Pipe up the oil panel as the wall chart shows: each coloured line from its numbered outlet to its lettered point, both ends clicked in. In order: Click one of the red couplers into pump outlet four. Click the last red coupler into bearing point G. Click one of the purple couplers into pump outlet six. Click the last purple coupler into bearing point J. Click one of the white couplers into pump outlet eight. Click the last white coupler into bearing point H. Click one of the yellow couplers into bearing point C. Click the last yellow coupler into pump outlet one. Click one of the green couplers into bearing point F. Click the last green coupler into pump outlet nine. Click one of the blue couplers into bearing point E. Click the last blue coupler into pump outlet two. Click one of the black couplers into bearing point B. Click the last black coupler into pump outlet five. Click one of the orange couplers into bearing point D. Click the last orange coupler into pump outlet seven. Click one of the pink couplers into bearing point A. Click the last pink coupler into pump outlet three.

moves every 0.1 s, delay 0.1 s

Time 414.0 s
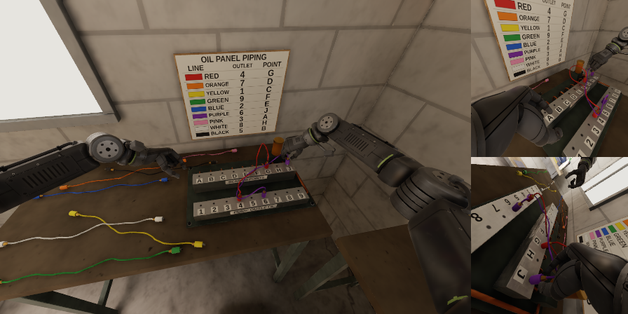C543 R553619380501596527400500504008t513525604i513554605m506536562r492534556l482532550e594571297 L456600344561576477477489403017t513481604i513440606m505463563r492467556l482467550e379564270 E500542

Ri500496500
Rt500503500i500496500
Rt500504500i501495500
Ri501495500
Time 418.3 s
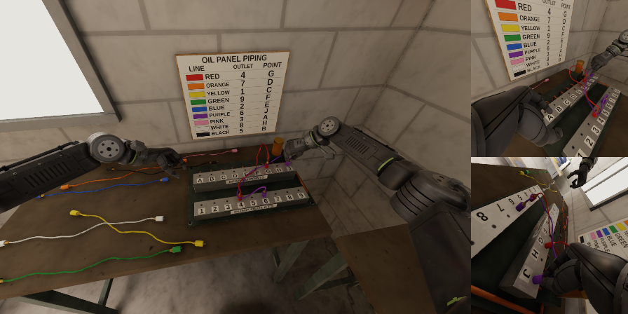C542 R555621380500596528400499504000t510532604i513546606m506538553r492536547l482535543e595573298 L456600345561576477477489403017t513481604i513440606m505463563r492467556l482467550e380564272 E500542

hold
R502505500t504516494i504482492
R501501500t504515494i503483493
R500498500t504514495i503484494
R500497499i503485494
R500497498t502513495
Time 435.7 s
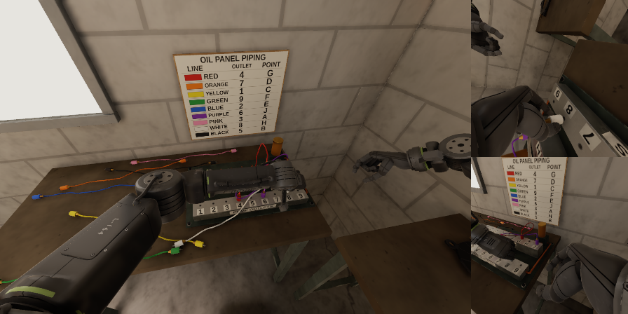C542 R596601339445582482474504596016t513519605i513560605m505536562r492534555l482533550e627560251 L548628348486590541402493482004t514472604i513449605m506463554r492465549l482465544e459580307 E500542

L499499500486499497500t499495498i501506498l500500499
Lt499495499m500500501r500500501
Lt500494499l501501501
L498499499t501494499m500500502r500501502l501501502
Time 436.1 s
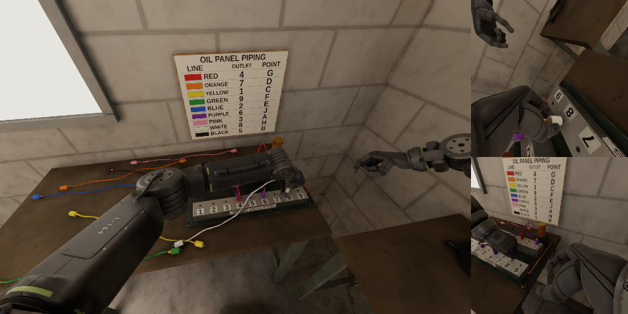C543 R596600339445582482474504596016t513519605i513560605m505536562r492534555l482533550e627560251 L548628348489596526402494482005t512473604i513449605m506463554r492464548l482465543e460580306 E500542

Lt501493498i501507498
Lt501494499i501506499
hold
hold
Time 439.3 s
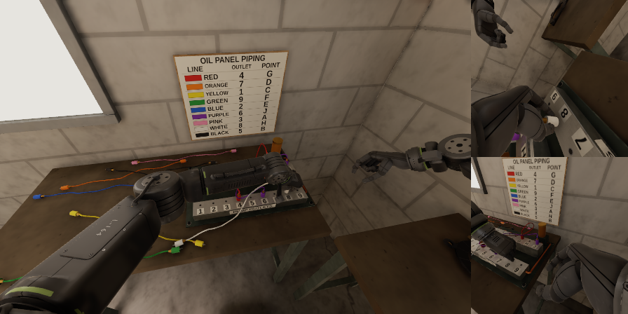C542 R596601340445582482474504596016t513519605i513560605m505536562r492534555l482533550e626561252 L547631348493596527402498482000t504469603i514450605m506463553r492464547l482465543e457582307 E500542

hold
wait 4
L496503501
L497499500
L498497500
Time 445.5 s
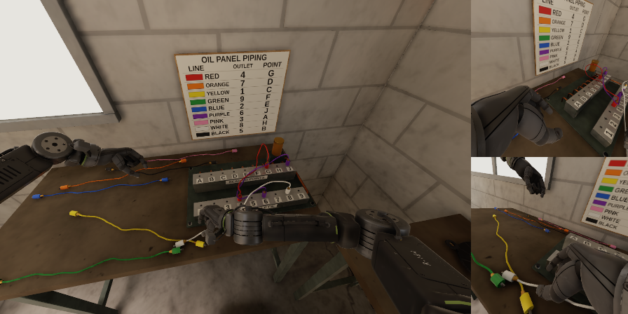C542 R474632313451586488461490592016t513519605i513560605m505536562r492534555l482533550e581599292 L424601345563574479480490403017t513481605i513440605m505463563r491467556l482467550e375568259 E500542

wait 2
R498507498501498501500t500504500i500497500
R494514497501496501500t500506500i500496500
R492519497501496501500i500495500e493505500
R491519497500496500500t500502500i500498500e492505500
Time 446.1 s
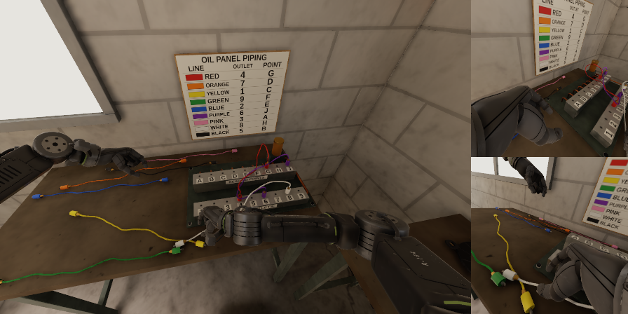C542 R472634313451586488459489590011t513523605i513557605m505536562r492534555l482533550e580600292 L424601345563574479480490403017t513481605i513440605m505463563r491467556l482467550e375569259 E500542

R492516497t501507498i501493498m500500499r500500499l501500499e492506499
R494513496t500502499i500498499m500501500r500500501l501500500e493506498
R496508497t500506498i500494498m500500499r500500499l500500499
Rt500509497i501491497m500500497r500500497l500500498
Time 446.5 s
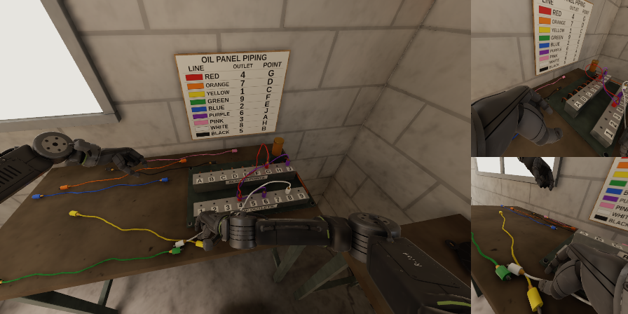C542 R470639312451586486456490589004t513528604i514552604m505536562r492534555l482533550e578602291 L424601345563574479480490403017t513481605i513440605m505463563r491467556l482467550e375569259 E500542

Rt501511497i502489497r500500497
Rm500500497r500500498l501500498
R501499499t499490503i498509503m500500502r500500502l500500502
Rt499488503i498511503m500499503l500500502
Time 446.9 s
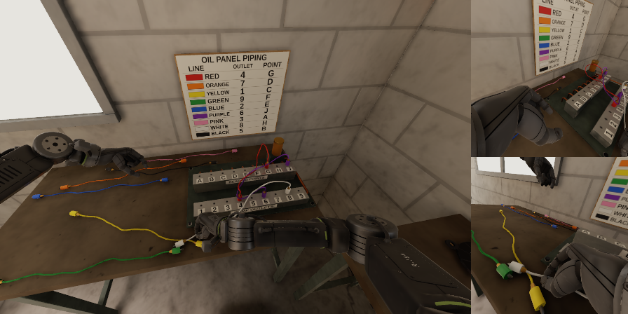C542 R469641312451586486456490589000t514534602i515546603m505537559r492534552l482533548e577602291 L424601345563574479480490403017t513481605i513440605m505463563r491467556l482467550e375569259 E500542

Rt499499501i499502501m500500503
Rt500510497i501491497m500500499r500500499l500500499
Rt500503500i500498500m500501501r500500501l500500501
Rt500502501i500499501
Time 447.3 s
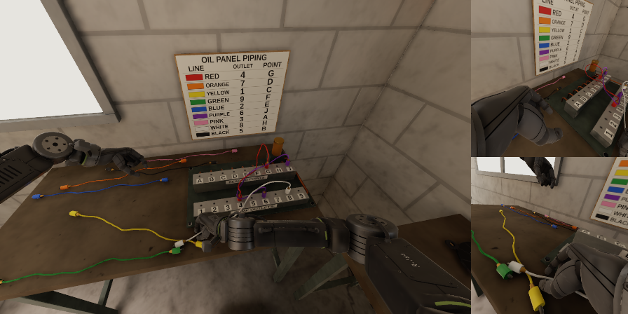C542 R469641312451586486456490589000t513532603i514548604m505536561r492534554l482533549e577602291 L424601345563574479480490403017t513481605i513440605m505463563r491467556l482467550e375569259 E500542

hold
Rt500503500i500497500
Rt500505500i500496500
Rt500505500i500496500
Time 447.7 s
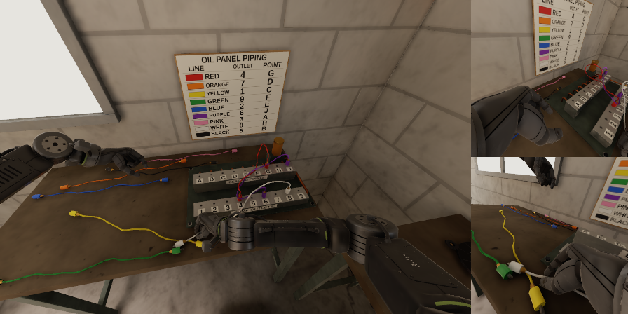C542 R469641312451586486456490589000t513532605i513548605m505537562r492534555l482533550e577602291 L424601345563574479480490403017t513481605i513440605m505463563r491467556l482467550e375569259 E500542

Rt500505500i501495500
Rt500507499i501494499
Ri501493499
Ri501495499
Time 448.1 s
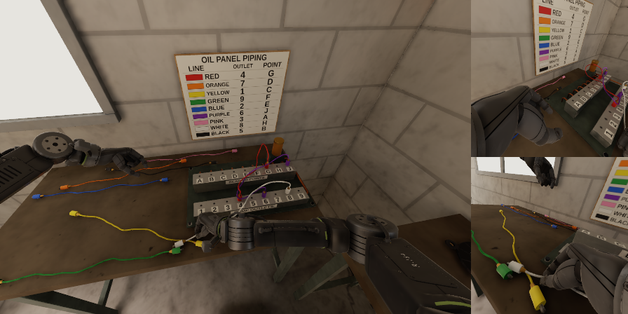C542 R469641312451586486456490589000t513533606i514547606m505537562r492534555l482533550e577602291 L424601345563574479480490403017t513481605i513440605m505463563r491467556l482467550e375569259 E500542

Rt501511497i502490497m500500499l500500499
Rt501517494i502485494m500500497r500500498l500500498
Rt501521492i503481492l501500498
Rm500500497r500500497l501500498
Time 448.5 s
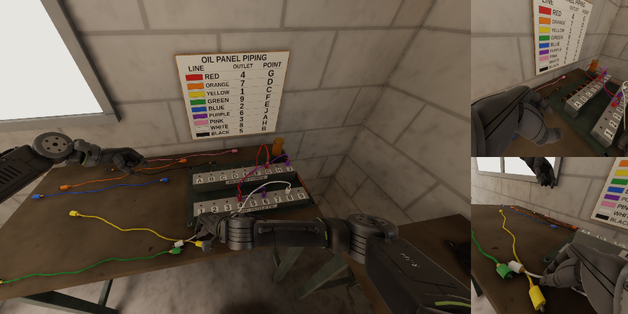C542 R469641312451586486456490589000t513534606i513546606m505537560r492534554l482533549e577602291 L424601345563574479480490403017t513481605i513440605m505463563r491467556l482467550e375569259 E500542

Rm500500497l501500498
Rr500500498
Rm500500497r500500498l500500498
Rr500500498
Rm500500498r500500498l500500498
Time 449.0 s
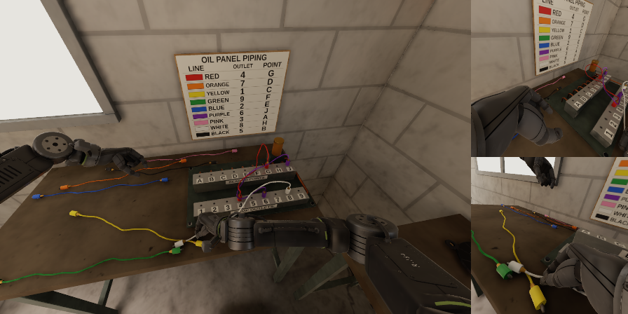C542 R469641312451586486456490589000t513534606i513546606m505537556r492534551l482533546e577602291 L424601345563574479480490403017t513481605i513440605m505463563r491467556l482467550e375569259 E500542

Rm500500498r500500498
R501499499m500500498r499501498l500501498
R501494499m500501498
R502489499500501501500
R502483500501503501500r500501499l500501499
R503480501501506500500
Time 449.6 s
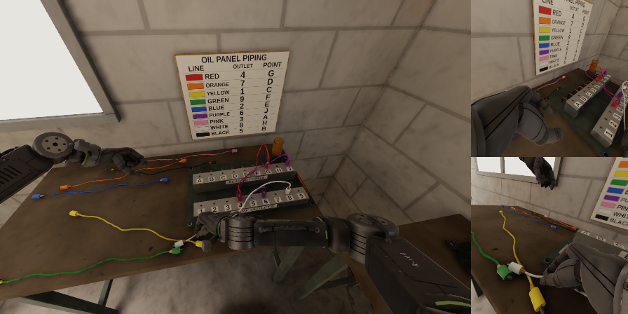C542 R470639312451586486457489590000t513534606i513546606m505538553r491535548l482534543e577602292 L424601345563574479480490403017t513481605i513440605m505463563r491467556l482467550e376569259 E500542

R502480501500508500500r500501499
R502482501500508500500r500501499l500501500
R502488500
R502494500500503500500
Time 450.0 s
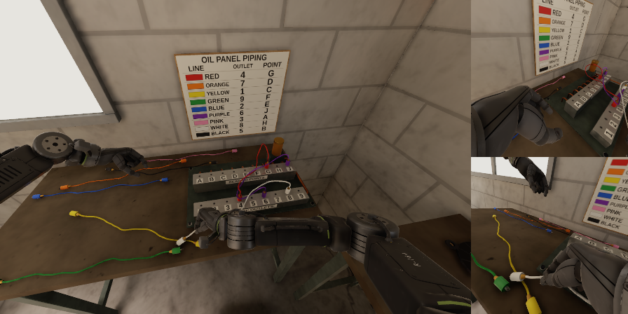C542 R470632313450586491464489593000t513534606i513546606m505538553r492536547l482535543e577602292 L424601345563574479480490403017t513481605i513440605m505463563r491467556l482467550e376569259 E500542

hold
R501499499
hold
hold
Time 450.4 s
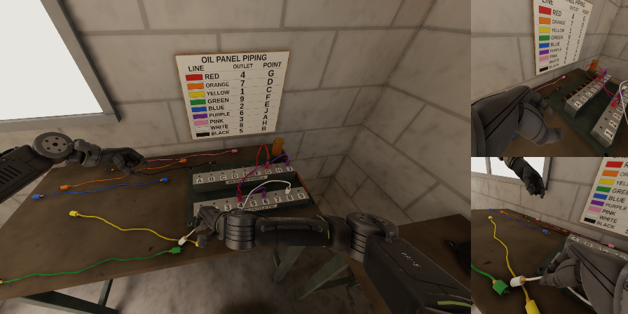C542 R470632313450586492466489593000t513534606i513546606m505538553r492536547l482535543e576602292 L424601345563574479480490403017t513481605i513440605m505463563r491467556l482467550e375569259 E500542

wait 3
R500499499
hold
hold
R500500499
hold
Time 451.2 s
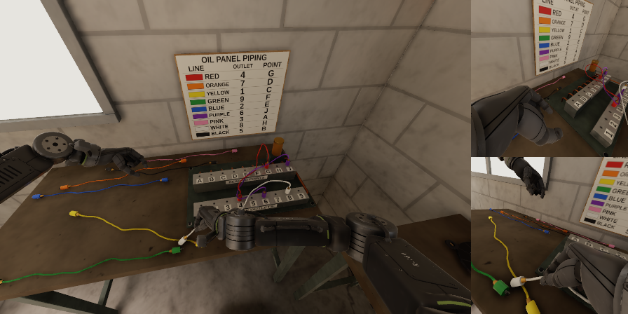C542 R470631313450586492466489593000t513534606i513546606m505538553r492536547l482535543e576602292 L424601345563574479480490403017t513481605i513440605m505463563r491467556l482467550e375569259 E500542

hold
hold
R498494498500502500500
R496489497501504500500e492499505
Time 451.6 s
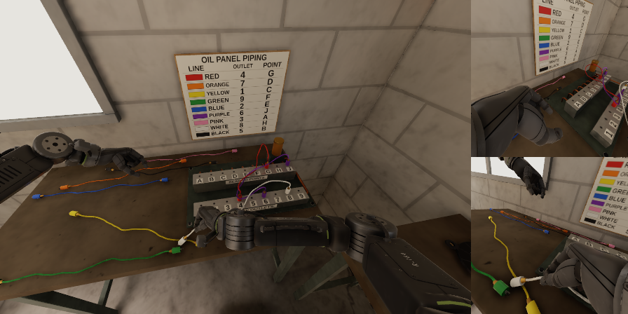C542 R470632313450586492466489593000t513534606i513546606m505538553r492536547l482535543e576602292 L424601345563574479480490403017t513481605i513440605m505463563r491467556l482467550e375569259 E500542

R493484498502508501500e485502504
R491484500503512501500e480505503
R491487502503516501500e476509500
R493492503504518501500
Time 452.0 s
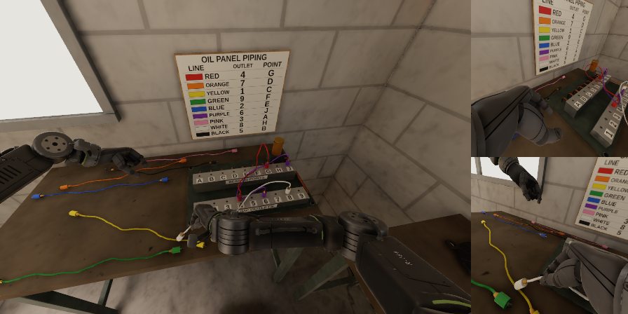C542 R467627313449586498475487596000t513534606i513546606m505538553r492536547l482535543e572602293 L424600345563574479480490403017t513481605i513440605m505463563r491467556l482467550e375568259 E500542

R495496503503516501500
R493496500503513501500e480499505
R489495495502509502500e477452537
R496499500502509500500e475412555
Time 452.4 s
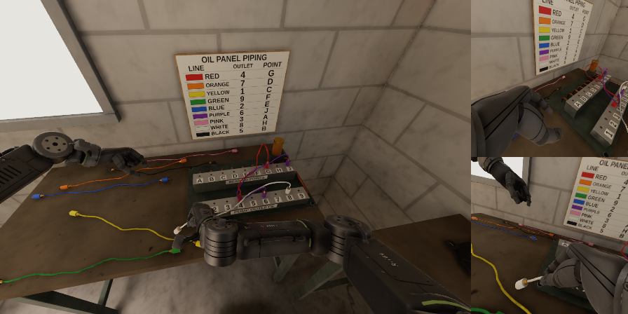C542 R464625314448585511494484598000t513534606i513546606m505538553r492536547l482535543e563602296 L425601345563574479480490403017t513481605i513440605m505463563r491467556l482467550e375569259 E500542

R504502505502507499500e482419545
R509503508501505498500e491450523
hold
hold
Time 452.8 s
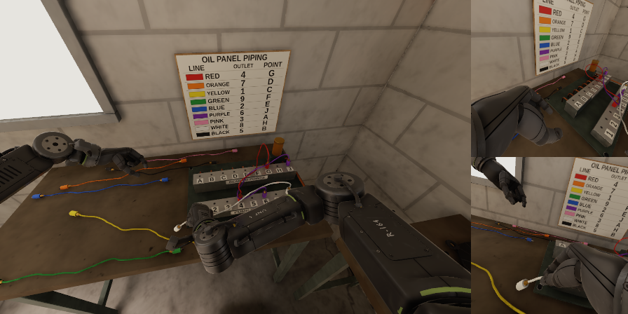C543 R465626315449585516500482598000t513534606i513546606m505538553r492536547l482535543e559582307 L425601345563574479480490403017t513481605i513440605m505463563r491467556l482467550e376568259 E500542

hold
hold
hold
hold
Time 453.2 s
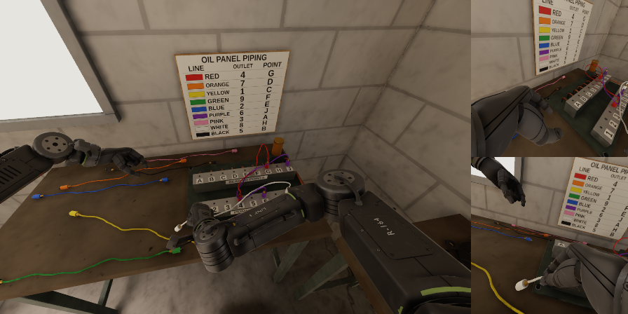C542 R465626316450585515500482598000t513534606i513546606m505538553r492536547l482535543e559581307 L425601345563574479480490403017t513481605i513440605m505463563r491467556l482467550e376568259 E500542

hold
hold
hold
R501499499
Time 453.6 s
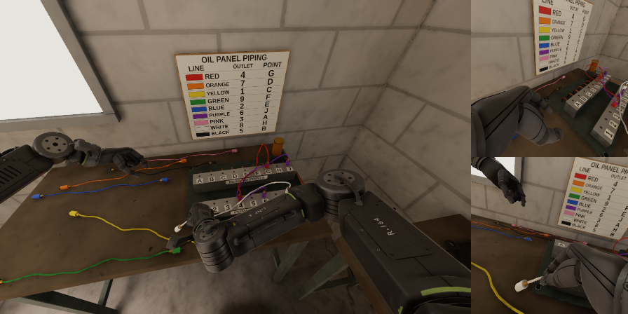C542 R465626316450585515500482598000t513534606i513546606m505538553r492536547l482535543e559581307 L425601345563574479480490403017t513481605i513440605m505463563r491467556l482467550e376569259 E500542

hold
hold
hold
hold
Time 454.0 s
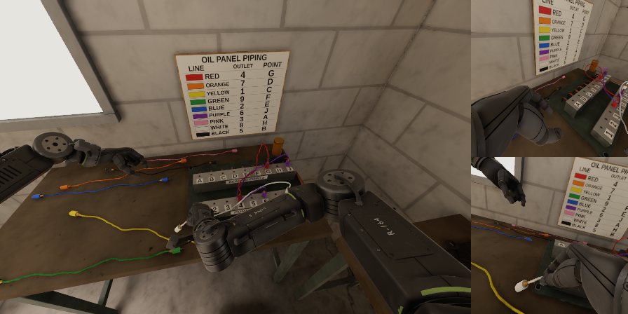C542 R465626316450585515500482598000t513534606i513546606m505538553r492536547l482535543e559581307 L425601345563574479480490403017t513481605i513440605m505463563r491467556l482467550e376568259 E500542

R499506498
R498512498
R500519498500501500500
R504522498
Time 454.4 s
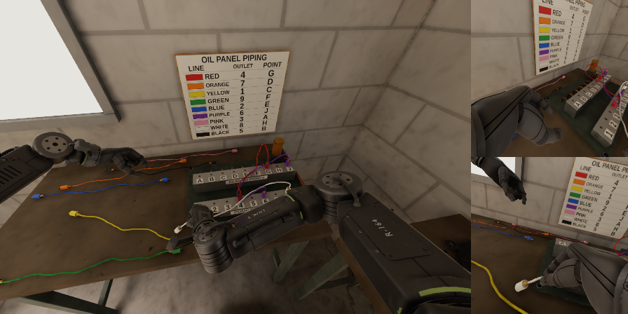C542 R464629315450585515500482598000t513534606i513546606m505538553r492536547l482535543e558584306 L425601345563574479480490403017t513481605i513440605m505463563r491467556l482467550e376568259 E500542

R508523498501501500500e503510496
R510522498501501500500
R510520498
R509517498
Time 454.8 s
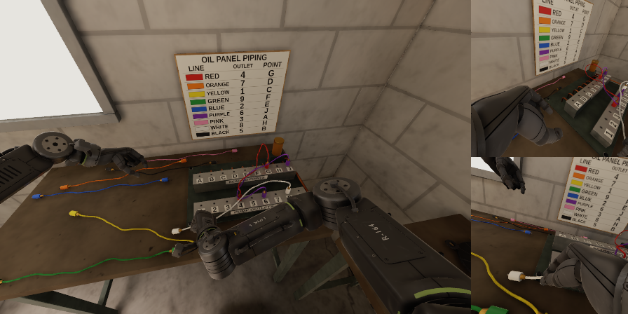C542 R466636315450585517501481598000t513534606i513546606m505538553r492536547l482535543e559587305 L425601345563574479480490403017t513481605i513440605m505463563r491467556l482467550e376568259 E500542

R506512498
hold
hold
hold
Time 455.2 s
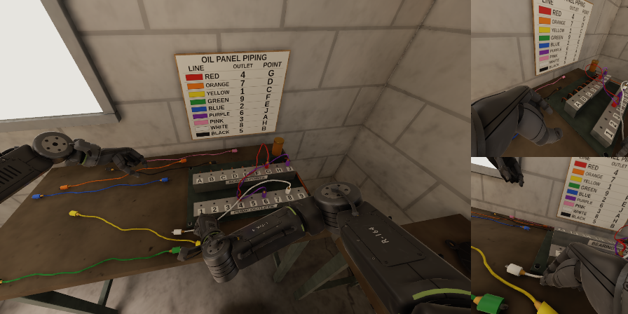C542 R468640315450585517501481598000t513534606i513546606m505538553r492536547l482535543e560589304 L425601345563574479480490403017t513481605i513440605m505463563r491467556l482467550e376568259 E500542

hold
hold
Rt501516494i503484494m500499501r500500501
Rt501503498i501496498m500499504r500500503l500500501
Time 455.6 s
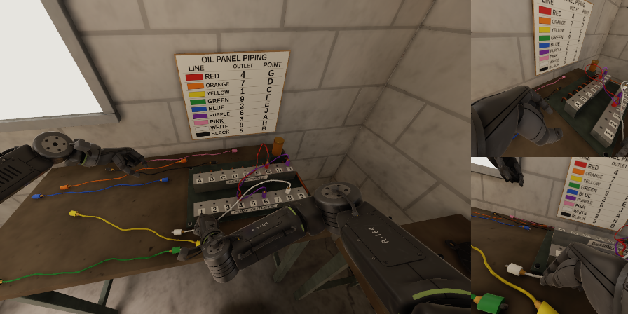C542 R468640315450585517501481598000t513534606i514546606m505538553r492536547l482535543e560589304 L425601345563574479480490403017t513481605i513440605m505463563r491467556l482467550e376568259 E500542

Rt500489499i499509499m500499507r500498507l501497504
Rt498485499i497513499m500501506r500499504l501497505
Rt499484499i498515499m500500505l501498505
Rt500492499i499508499m500499503r500500502l500500503
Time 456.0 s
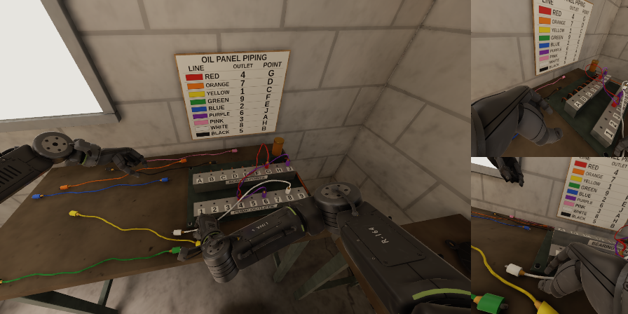C542 R468640315450585517501481598014t512521605i513558605m505537560r492535552l482532548e560589304 L425601345563574479480490403017t513481605i513440605m505463563r491467556l482467550e376568259 E500542

Ri500502500m500499502l500500502
hold
Rr500500501
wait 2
Rr500499501
R500496499
R498490499
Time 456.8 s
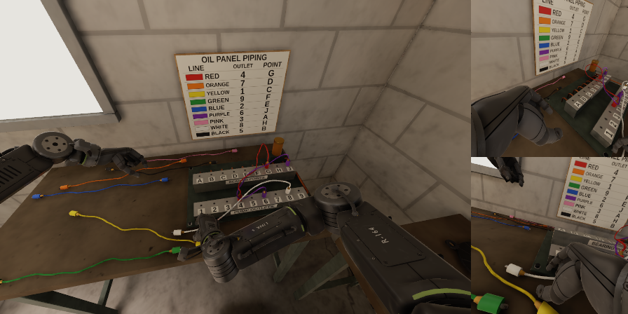C542 R468639315450585517501481598017t513519604i513560605m505536562r492534555l482532550e560589304 L425601345563574479480490403017t513481605i513440605m505463563r491467556l482467550e376568259 E500542

R494485498501498502500
R490482496501496503500e496492504
R487484494501494505500e496492504
R486487493501492505500
